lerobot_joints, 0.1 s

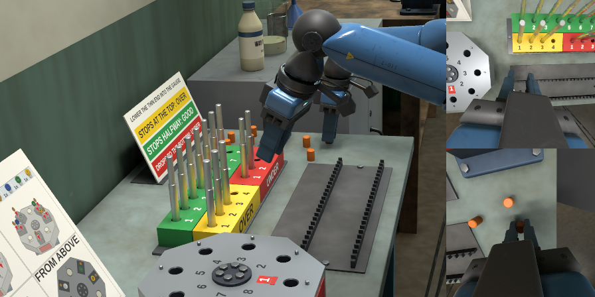R joints 28 -9 92 3 -75 -23, 365 -354 23, 14 -2 -99, -10 -99 0, 17. L joints -3 -15 126 6 -88 -13, 419 174 203, 39 -12 -91, -30 -95 0, 28. Torso joints 827. Base. Camera 219 1328 681, 22 -90 -37, -98 -21 -8
{"right_j1.pos": 28.0, "right_j2.pos": -9.4, "right_j3.pos": 92.0, "right_j4.pos": 3.1, "right_j5.pos": -74.9, "right_j6.pos": -22.9, "right_grip.pos": 18, "left_j1.pos": -3.2, "left_j2.pos": -14.8, "left_j3.pos": 126.2, "left_j4.pos": 5.8, "left_j5.pos": -88.1, "left_j6.pos": -13.2, "left_grip.pos": 29, "t1.pos": 826.5, "forward.pos": 0.0, "left.pos": 0.0, "turn_left.pos": 0.0}

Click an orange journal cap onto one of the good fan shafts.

{"right_j1.pos": 25.7, "right_j2.pos": -9.7, "right_j3.pos": 96.3, "right_j4.pos": 2.8, "right_j5.pos": -78.9, "right_j6.pos": -20.5, "right_grip.pos": 0, "left_j1.pos": -3.2, "left_j2.pos": -14.8, "left_j3.pos": 126.2, "left_j4.pos": 5.8, "left_j5.pos": -88.1, "left_j6.pos": -13.2, "left_grip.pos": 29, "t1.pos": 826.6, "forward.pos": 0.1, "left.pos": 0.0, "turn_left.pos": 0.0}
